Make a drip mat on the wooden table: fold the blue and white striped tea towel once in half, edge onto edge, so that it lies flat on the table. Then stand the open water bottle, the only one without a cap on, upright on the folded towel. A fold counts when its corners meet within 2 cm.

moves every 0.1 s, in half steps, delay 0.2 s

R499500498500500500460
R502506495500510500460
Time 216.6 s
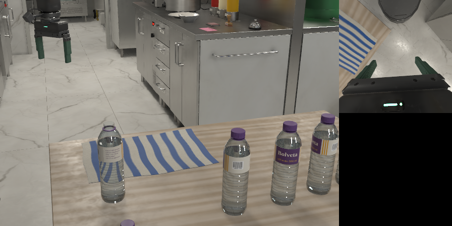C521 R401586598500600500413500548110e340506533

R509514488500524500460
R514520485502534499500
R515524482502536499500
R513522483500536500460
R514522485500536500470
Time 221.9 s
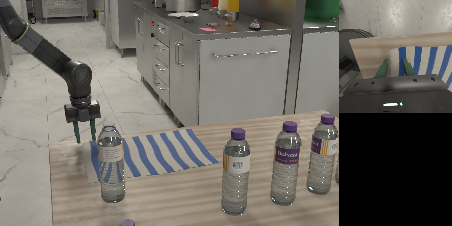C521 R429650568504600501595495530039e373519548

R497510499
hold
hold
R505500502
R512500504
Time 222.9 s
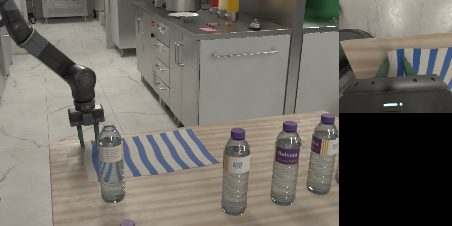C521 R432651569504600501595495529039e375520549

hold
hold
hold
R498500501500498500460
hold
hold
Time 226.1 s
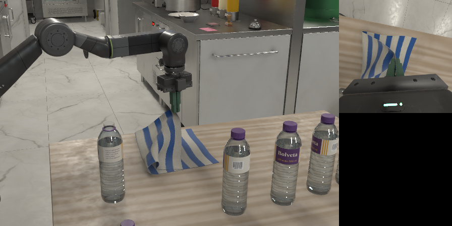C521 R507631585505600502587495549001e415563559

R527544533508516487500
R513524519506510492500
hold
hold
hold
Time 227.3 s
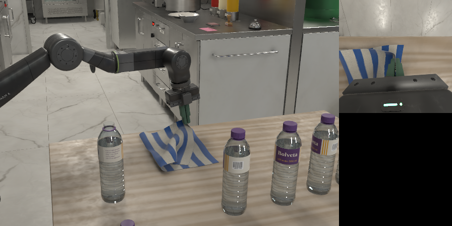C521 R514644594515599507592483535001e418572563

R503522514503506497500
R501512508
R499502503
hold
hold
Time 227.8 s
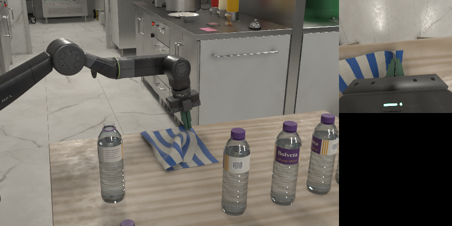C521 R516649597518598508594481530001e418575564

R498498501500502500500
R498498501500502500534
R497496499
hold
R500500500
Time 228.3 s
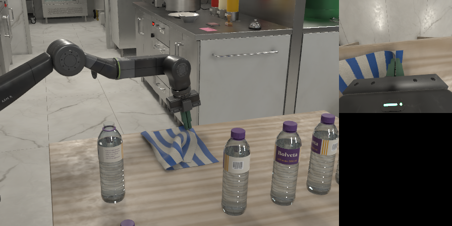C521 R516649597517598508594481529013e418575564

R505504502501500497500
R516502509504500492500
R525494517505500485500
R533492520508500480500
R535486519510500480500
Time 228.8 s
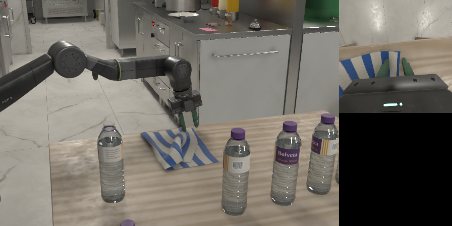C521 R519650600523597510593475528035e419577565

R526466508508500482500
R514446491505500490500
R500446460502508499500
R491466433499516509500
R484484419497520516500
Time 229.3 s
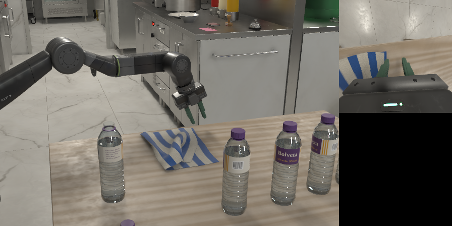C521 R525641598534593514590463525035e418571562

R479496412497520520500
R476502409497522520500
R476500409497522520500
R476500411497522520500
R476502411497522522500
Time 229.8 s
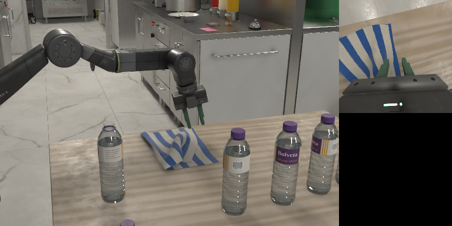C521 R520639574519598507598480506035e419565552

R476502411497522522500
R476500411497522520500
R475500413497522520500
R479500423496518518500
R488500453498510511500
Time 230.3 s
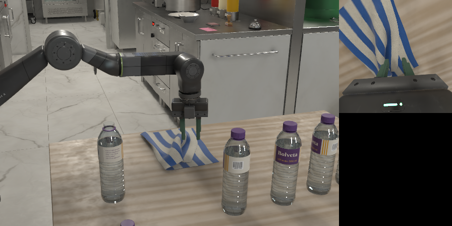C521 R514640550500600502599500485035e423565541

hold
R496498499
hold
hold
R499516498500502500464
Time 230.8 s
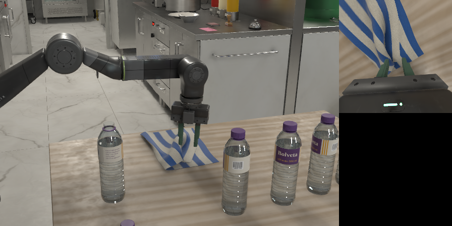C521 R513640544495600501598505481035e424566538

R501536497501504502500
R499544498501504502500
R497538499
R496528499
R498516501
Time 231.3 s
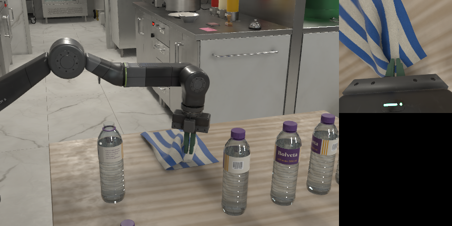C521 R513649543494600501597506478000e426570538

R498508501
R497504499
hold
R497500499
hold
hold
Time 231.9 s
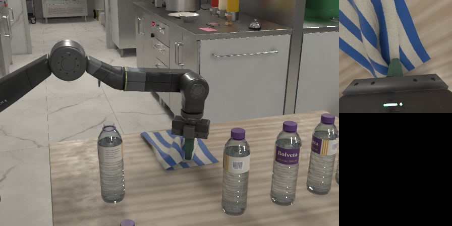C521 R513652543494600502597506479000e427571539

R490498501500500500518
R482498502
R484498502
hold
hold
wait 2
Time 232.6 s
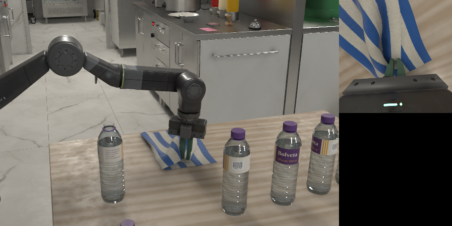C521 R511652544494600501597506478018e425568539

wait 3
R490500501500500500518
R484498504
R486498503
hold
hold
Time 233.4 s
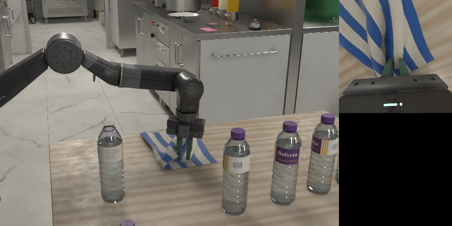C521 R509652544494600501597506478019e424565539

hold
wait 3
R498490501
R500480500
R509464497499500498500
R517454494
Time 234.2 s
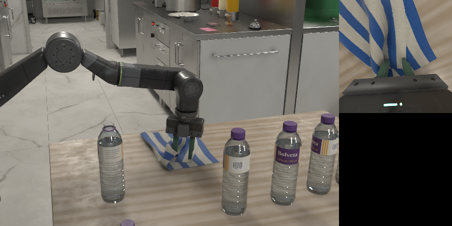C521 R509650545494600501597506478036e424565539

R511468496
hold
hold
hold
hold
hold
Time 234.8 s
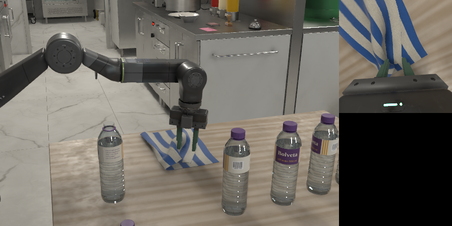C521 R512644544494600501597506478036e424566539

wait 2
R507508502499502498500
R514518503499504498500
R511524502
R502522499
R496518499
R494512500
R492510501
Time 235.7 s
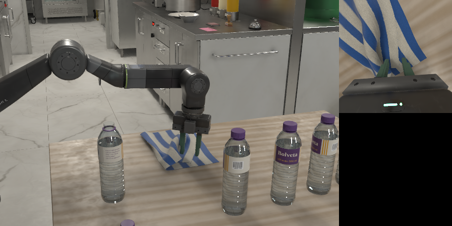C521 R514650544495600501597505477036e426571539

R492506501
R490502501
R488498502
R486496503
R484494504
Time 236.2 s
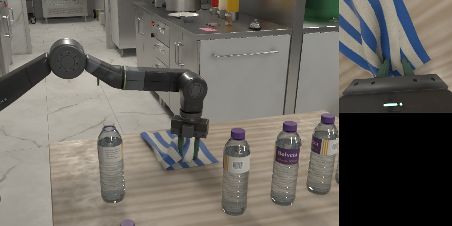C521 R512652545495600501597505477036e425568539

R482490502
R484484504
R490488501
hold
hold
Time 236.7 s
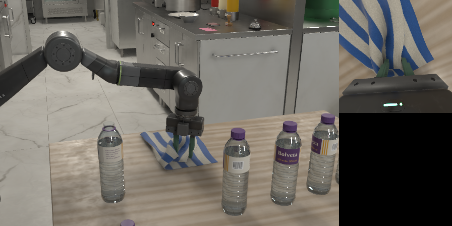C521 R509650546495600501597505477036e423564540

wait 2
R497498499500500500490
R497498499500500500490
R498498501500500500490
hold
R497498499500500500490
R497498499500500500490
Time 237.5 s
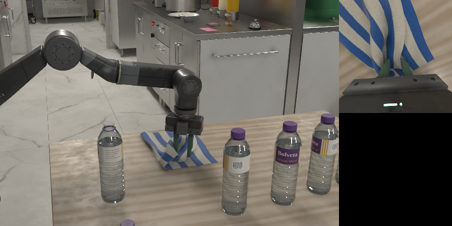C521 R509650546495600501597505477026e423564540

R497498499502500499490
hold
R497496499500500500490
R498496501500500500492
R498498501500500500492
R497498499500500500492
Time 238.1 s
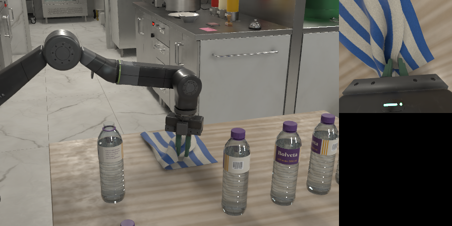C521 R509650546495600501597505477016e423564540

hold
hold
hold
R498498501500500500495
hold
hold
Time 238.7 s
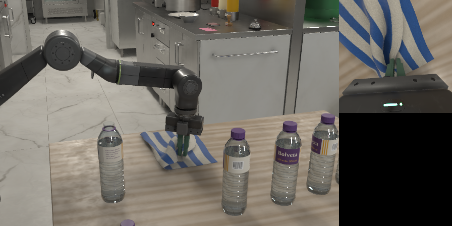C521 R509650546495600501597505477002e423564540

hold
hold
R510482499500486494500
R524466496499474490500
R533466497498470488500
R539478497500468487500
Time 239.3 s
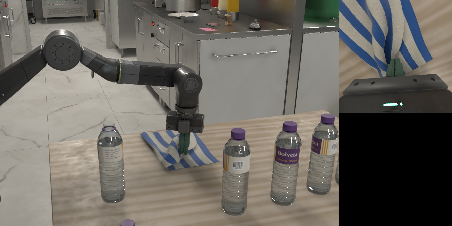C521 R512646545498600500599502487002e423564540

R544488497500468487500
R546494498499470485500
R544504499501472485500
R541512496501472485500
R533522492500476487500
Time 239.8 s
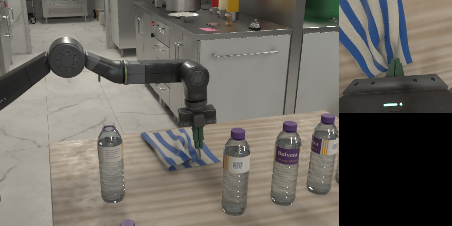C521 R524644545511599501598489516002e426571539

R525528493499482490500
R515518495499490492500
hold
hold
hold
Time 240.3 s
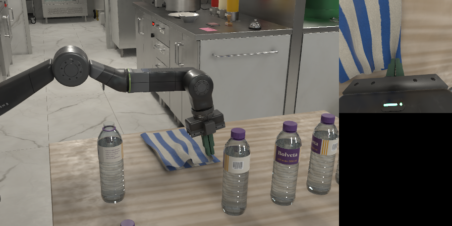C521 R531649544519598503594481530002e428575538

hold
R496500501499500503534
hold
R498504501500500500500
R503506501501500496500
R515504501503500490500
R529496503503500484500
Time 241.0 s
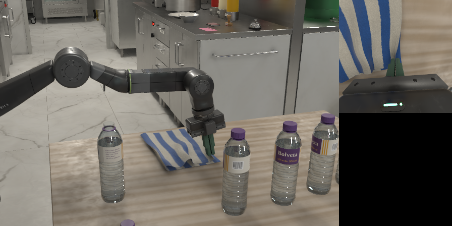C521 R531650544519598502594482530020e429576539

R537492504503502480500
R538486505503502478500
R525474506502500482500
R509462507
R501450510502500493500
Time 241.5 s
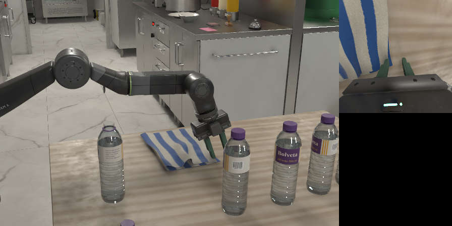C521 R540648545534594505590466529036e428576539

R501450510502500493500
R500464506
hold
hold
hold
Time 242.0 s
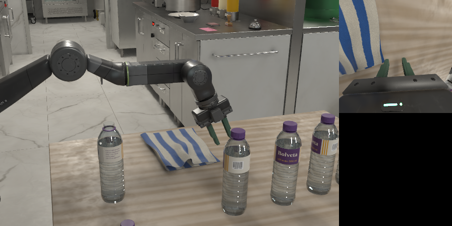C521 R541638547539592506588461529036e427572539

R469500492499500509514
R443502484497500520500
R432502482496500525500
R430506483497500527500
R430502483497500527500
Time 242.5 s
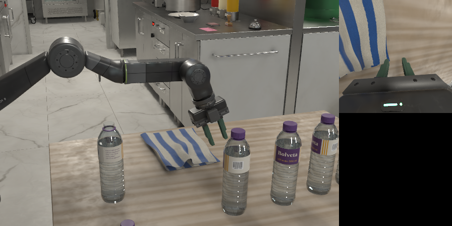C521 R534639545529595504591471529050e425566538

R429504481497500527500
R432508482495500527500
R439518484494500525500
R458534490497500516500
R479548495
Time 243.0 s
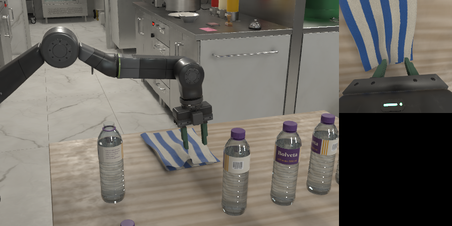C521 R515641541505600500595495530050e422561537

R493546498
R497534499
R497518499
hold
hold
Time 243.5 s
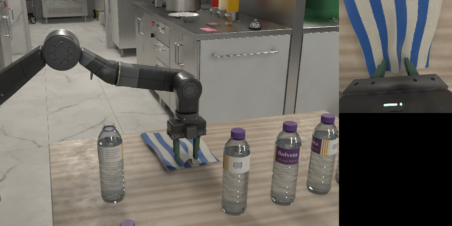C521 R511652539500600500595500530050e423563537

hold
hold
R498500501500500500536
hold
hold
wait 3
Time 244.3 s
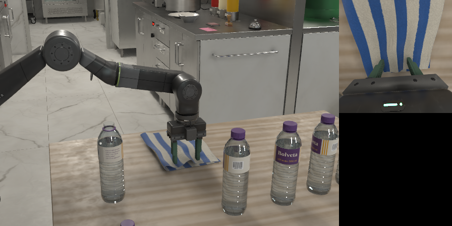C521 R511652540500600500595500530084e423564537

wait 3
R497484499
R497462499
R497434499
R498422501
R498446501
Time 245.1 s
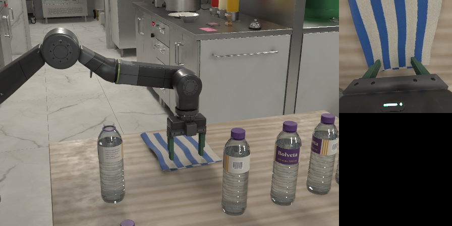C521 R511645539500600500595500530086e422560537

hold
R497498499
hold
hold
hold
R481502513500500500472
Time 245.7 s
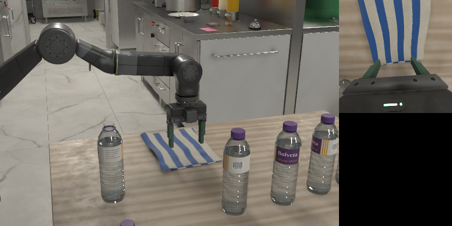C521 R511638539500600500595500530086e421558536

R465506525
R456506533
R454510531
R456514531
R459520527
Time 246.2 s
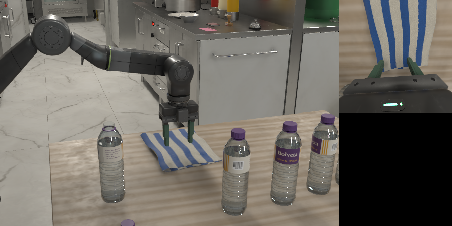C521 R503640546500600500595500530058e415551540

R471534521
R484542510
R494540502
R498528501
R497516499
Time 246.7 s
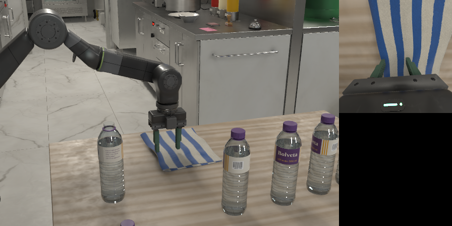C521 R497650551500600500595500530058e414550542

hold
hold
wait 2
R497478499
R497456499
R495438498
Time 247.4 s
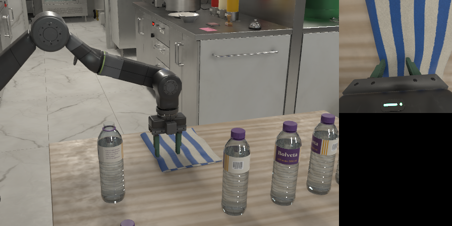C521 R497652551500600500595500530058e414550542

R493428492
R486420478
R478416461
R473414454
R470414453
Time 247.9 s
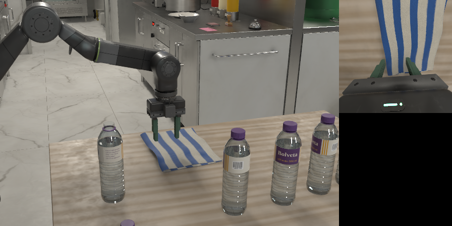C521 R495633547500600500595500530058e407540538

R470414453
R470414453
R469414456
R470414453
R468420446
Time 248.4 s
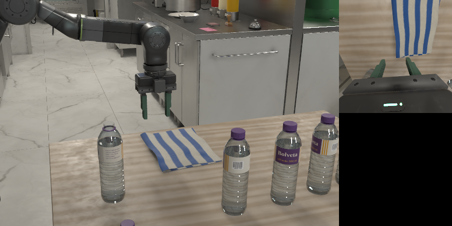C521 R487609534500600500595500530058e396528530

R463428439
R456446431
R451464422
R449482416
R449496416
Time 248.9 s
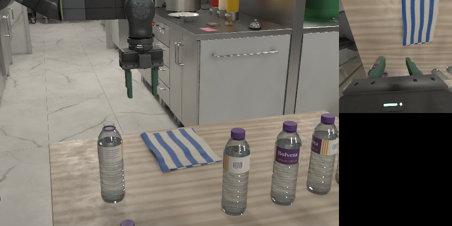C521 R477591517500600500595500530058e384519522

R449504416
R450504420
R455502429
R465502443
R480502467
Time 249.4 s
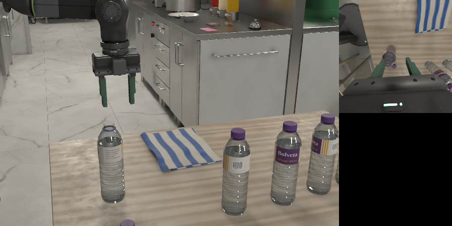C521 R464591494500600500595500530058e374514514

hold
hold
hold
hold
hold
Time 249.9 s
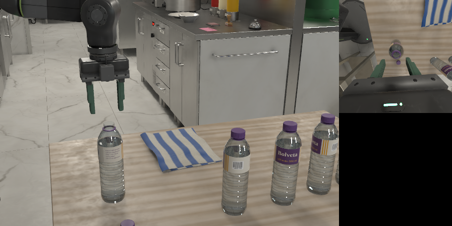C521 R460591488500600500595500530058e373513512

R499512503
R502528506
R502534506
R499534503
R498532501
R498530501
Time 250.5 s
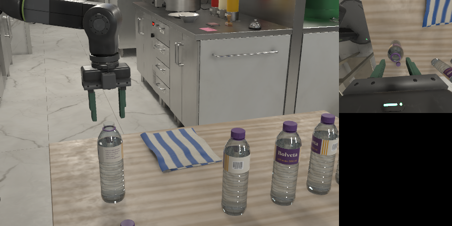C521 R461597489500600500595500530058e374514512

R498518501
hold
hold
R498498501500500500495
hold
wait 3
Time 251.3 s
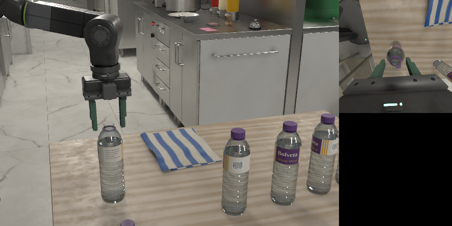C521 R461602489500600500595500530058e376515512

R498498501500500500495
hold
R498498501500500500495
hold
R498500501500500500495
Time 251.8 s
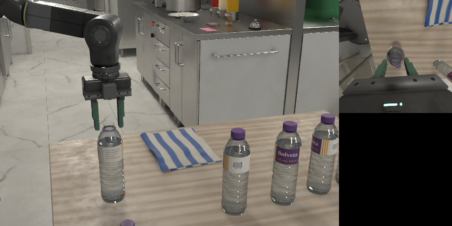C521 R461602489500600500595500530042e376515512

hold
R498498501500500500495
R498498501
R498498501499500498495
hold
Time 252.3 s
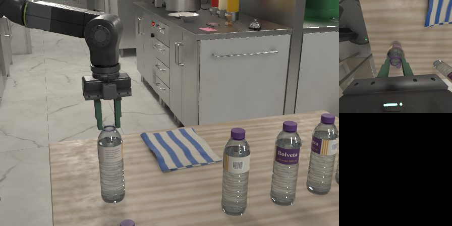C521 R461602489499600500595501530033e376515512

R498498501500500500495
R498500501
hold
hold
R498500501500500500495
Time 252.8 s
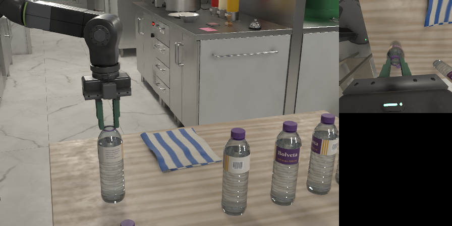C521 R461602489500600500595500530026e376515512

hold
hold
hold
R499482503
R502460506
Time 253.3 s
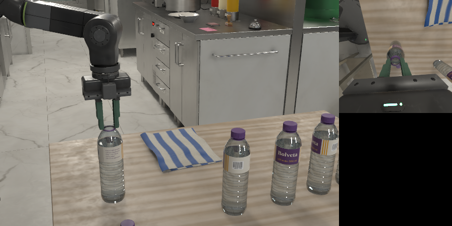C521 R461602489500600500595500530026e376515512

R508442516
R515436531
R529456558
R541482579
R549498591
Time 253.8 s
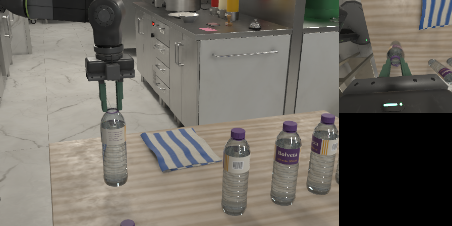C521 R465590496500600500595500530026e376514515

R549498591
R548498591
R548498591
R548500591
R547500589
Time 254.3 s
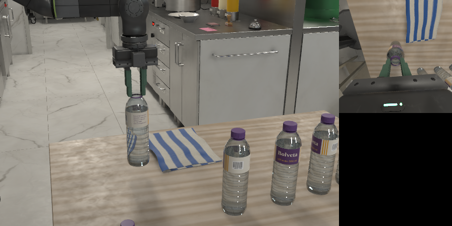C521 R479590522500600500595500530026e387521525

R547498589
R547498589
R546502588
R546504586
R541510579
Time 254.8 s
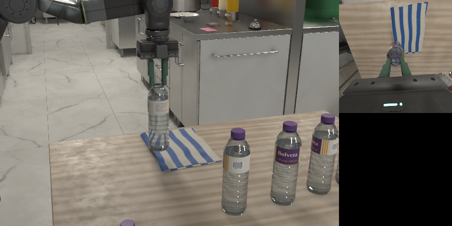C521 R493592547500600500595501530026e401534537

R534518566
R523522547
R515524531
R505520513
R499518504
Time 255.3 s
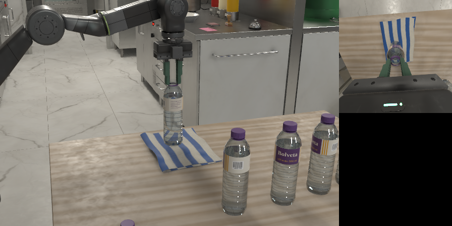C521 R502598564500600500595500530026e411549547

R496510499
R497506499
hold
hold
hold
